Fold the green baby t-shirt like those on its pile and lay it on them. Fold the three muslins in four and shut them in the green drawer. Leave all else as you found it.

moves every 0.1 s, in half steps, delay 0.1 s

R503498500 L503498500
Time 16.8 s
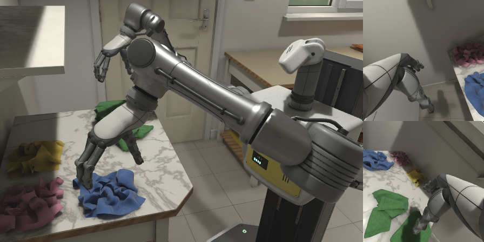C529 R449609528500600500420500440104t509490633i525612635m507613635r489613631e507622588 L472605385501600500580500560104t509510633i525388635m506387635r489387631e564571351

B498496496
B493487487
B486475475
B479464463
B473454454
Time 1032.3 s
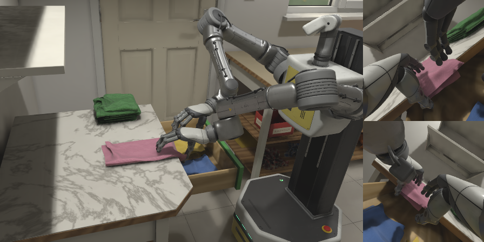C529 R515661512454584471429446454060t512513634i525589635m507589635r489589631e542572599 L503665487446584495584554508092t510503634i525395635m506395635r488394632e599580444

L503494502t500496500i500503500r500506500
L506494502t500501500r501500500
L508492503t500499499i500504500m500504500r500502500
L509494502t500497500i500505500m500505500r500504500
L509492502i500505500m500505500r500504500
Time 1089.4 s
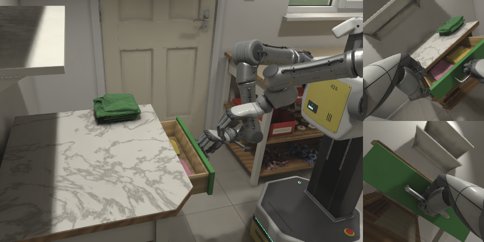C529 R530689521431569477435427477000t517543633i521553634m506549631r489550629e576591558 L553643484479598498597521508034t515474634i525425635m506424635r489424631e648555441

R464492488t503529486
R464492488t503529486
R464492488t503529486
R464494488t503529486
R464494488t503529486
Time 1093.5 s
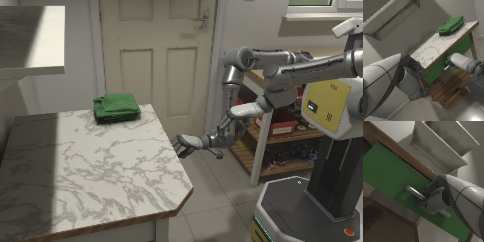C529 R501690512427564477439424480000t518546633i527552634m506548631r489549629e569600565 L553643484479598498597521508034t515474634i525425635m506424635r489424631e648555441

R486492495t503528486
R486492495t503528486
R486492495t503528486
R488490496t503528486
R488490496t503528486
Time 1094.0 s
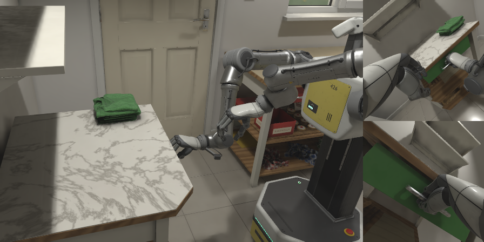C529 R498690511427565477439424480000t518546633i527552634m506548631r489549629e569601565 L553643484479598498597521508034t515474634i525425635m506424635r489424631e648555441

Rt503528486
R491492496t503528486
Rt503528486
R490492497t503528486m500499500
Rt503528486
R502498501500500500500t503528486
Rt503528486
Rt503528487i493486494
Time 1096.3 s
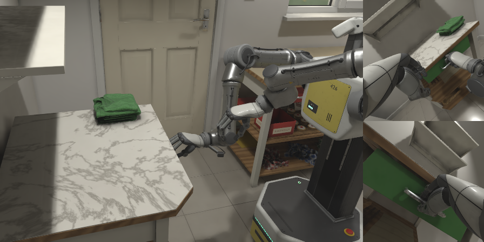C529 R503686512427564477439423480010t516537635i525562636m507563636r489563631e570596565 L553643484479598498597521508034t515474634i525425635m506424635r489424631e648555441

R523478510t500501499i500500499m500500499r500500501
R529472512t500499499i500504500m500504500r500504500
R531468512t499496498i500507500m500506500r500507500
R524478508t499491499i500510500m500510500r500509500
Rt498490500i500511500m500511500r500510500
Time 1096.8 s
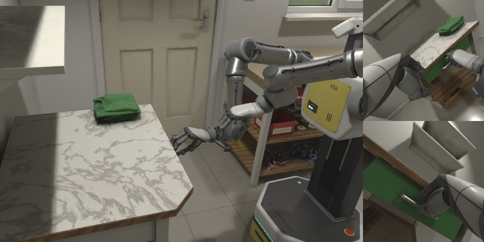C529 R509681514427564476439423480015t516535634i525566635m507566635r489567631e571590566 L553643484479598498597521508034t515474634i525425635m506424635r489424631e648555441

R503500502t499492500i500508500r500508500
hold
hold
R503494502m500501500 Lt500501500i500499500
R505492504501500498500t500498500i500501500m500502500r500501500 Lt500502500i500498500m500498500r500498500
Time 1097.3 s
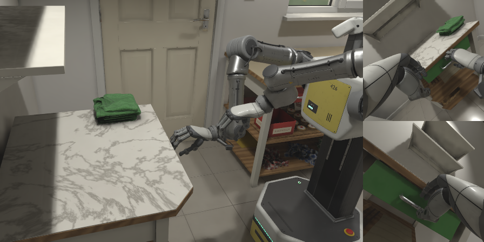C529 R510680515427564477439424480037t514524634i525577635m507577635r488578632e572589566 L553643484479598498597521508034t515474634i525425635m506424635r489424631e648555441

R508488506501498496500t499497500i500503500m500503500r500503500 L503496500t500503500i500497500m500497500r500497500
R514482508500498493500t500498500i500502500m500502500r500502500 L504496498m500498500r500498500
R517478511502498491500t499496500i500504500m500504500r500504500 L504496498t499504500i500496500m500496500r500496500
R519476515503498490500t500498500i500502500m500502500r500502500 L507496498t500502500i500498500m500498500r500498500
R519474515503498490500t499495500i500505500m500504500r500505500 L505496496t499505500i500495500m500495500r500495500
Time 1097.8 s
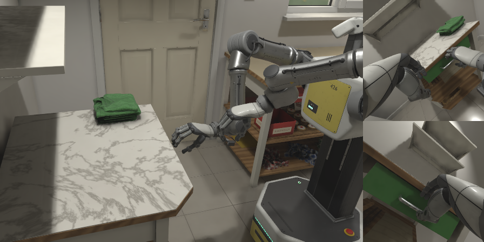C529 R512677516430568477436427478043t514521634i525580635m507581635r488581632e573584568 L553642483479598498597521508040t514477634i525421635m506421635r489421631e649555440

R521472516503498490500t500499500i500501500m500501500r500501500 L505496496t500502500i500499500m500499500r500499500
R521472516504498491500t499496500i500504500m500504500r500504500 L505496496t499505500i500496500m500496500r500496500
R519474517504498491500t500499500i500501500m500501500r500501500 L505496496t500501500i500499500m500499500r500499500
R519474517503498490500t499496500i500504500m500504500r500504500 L505496496t499504500i500495500m500495500r500495500
R521472519503498490500t500499500i500501500m500501500r500501500 L506496495t500501500i500499500m500499500r500499500
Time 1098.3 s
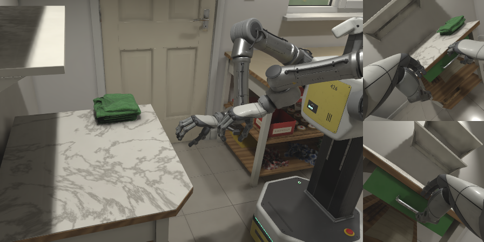C529 R518671519437574478430433474052t513517634i525585635m507585636r488586632e575573573 L554642482479598498597521508050t513482634i525416635m507416635r488416631e650555439

R523472520504498488500t499496500i500504500m500504500r500504500 L508496496t499504500i500496500m500496500r500496500
R523472520504496488500t500499500i500501500m500501500r500501500e506464538 L508496496499498502500t500501500i500499500m500499500r500499500
R520470520504496488500t499496500i500504500m500504500r500504500e497470556 L508496496499496502500t499505500i500496500m500496500r500495500
R521470521504496488500t500499500i500501500m500501500r500501500e492476567 L507496498t500501500i500499500m500499500r500499500
R520470523504496488500t499496500i500504500m500504500r500504500e494478571 L507496498499496502500t499504500i500496500m500496500r500496500
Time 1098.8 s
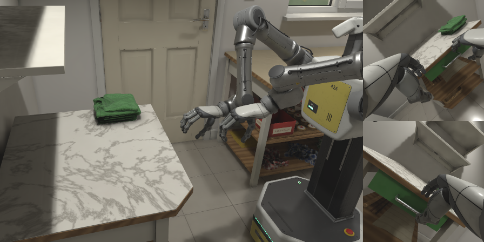C529 R523665524445581479425441470059t513514634i525588635m507588635r488589632e577563583 L556641480478598498597522510057t513486634i525413635m507412635r488412631e652555438

R522470524504496488500t500499500i500501500m500501500r500501500e498478569 L508494496500496503500t500501500i500499500m500499500r500499500
R522470524507496488500t499496500i500504500m500504500r500504500e505476559 L509494494500496503500t499504500i500496500m500496500r500496500
R521468526507496488500t500499500i500501500m500501500r500501500e508476559 L509494494t500501500i500499500m500499500r500499500
R522468527504496488500t499496500i500504500m500504500r500504500e506480565 L509496494499496502500t499504500i500496500m500496500r500496500
R521470529504496488500t500499500i500501500m499501500r500501500e505484566 L509496494499496502500t500501500i500499500m500499500r500499500
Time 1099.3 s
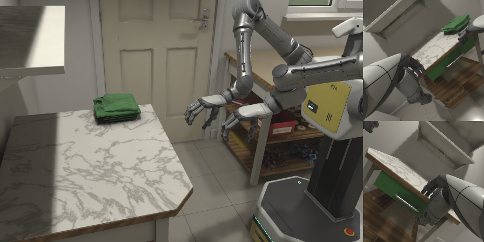C529 R529657530455587481420451465067t512510634i525593635m507593635r488593632e578556599 L557640478477597497596523513065t512490634i525408635m507408635r488408631e655555437

R521468529504496488500t499496500i500504500m499504500r500504500e513478558 L509494494499496502500t499504500i500496500m500496500r500496500
R523468530504496488500t500499500i500501500m500501500r500501500e524472548 L509494494499496502500t500501500i500499500m500499500r500499500
R524468531505496486500t499496500i500504500m500504500r500504500e523476553 L512496494499496502500t499504500i500496500m500496500r500496500
R521468531507496488500t500499500i500501500m500501500r500501500e518484559 L512496494500496503500t500501500i500499500m500499500r500499500
R520470530506496489500t499495500i500504500m500504500r500504500e518486552 L509496494t499504500i500496500m500496500r500496500
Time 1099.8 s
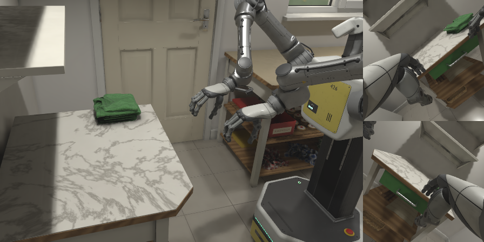C529 R535650537465592483417461460073t511506634i525596635m506596635r488597632e582550615 L560640477476597496596525516072t511493634i525405635m507405635r488404631e657554436

R518474526504498491500t500498500i500501500m500501500r500501500e516490545 L506496495499498502500t500502500i500499500m500499500r500499500
R514480518502498494500t499495500i500504500m500504500r500504500 L506496495t499505500i500496500m500495500r500496500
R509488512501498496500t499494500i500507500m500507500r501507500 L507496498500498500500t499507500i500493500m500493500r500493500
R505494506t499491500i500510500m500510500r501510500 Lt499509500i499491500m500490500r500490500
Rt498490499m500511500r500510500 Lt498510499i499490500m500490500r500491500
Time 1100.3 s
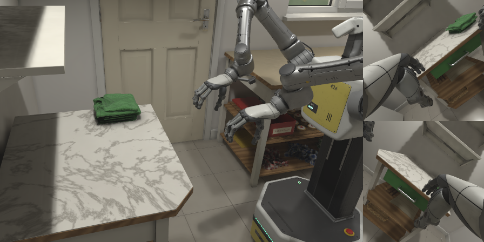C529 R539644543472595486415468457085t510500634i525602636m506602636r488602632e586547625 L561639475474597495595526518084t510499634i525399635m507399635r488399631e659555435

Ri499503500r500507499 Lt499508499i499496501m500492500r500492500
Ri500504499 Li500497500
Li500498500
Rr500501500
Ri500501500
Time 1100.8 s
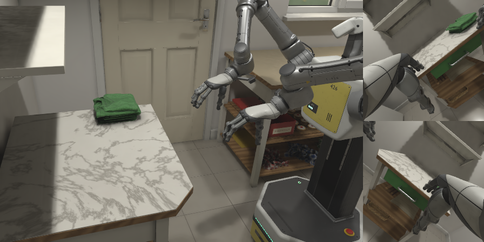C529 R539644543472595486415469457104t509490633i525612635m506612636r489613631e587547626 L561639475475597495595526518104t509510633i524390636m507388635r488387632e659555435

hold
hold
hold
hold
hold
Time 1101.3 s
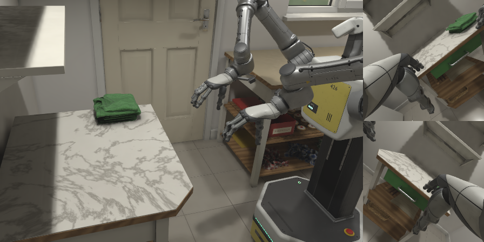C529 R539644543472595486415469457104t509490633i525613635m506612636r489614631e587547626 L561639475475597495595526518104t509510633i525388635m507388635r488387632e659555435

hold
hold
hold
hold
hold
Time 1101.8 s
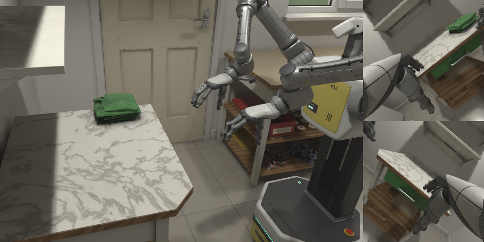C529 R539644543472595486415469457104t509490633i525613635m506612636r489614631e587547626 L561639475475597495595526518104t509510633i525388635m507388635r488387632e659555435

done
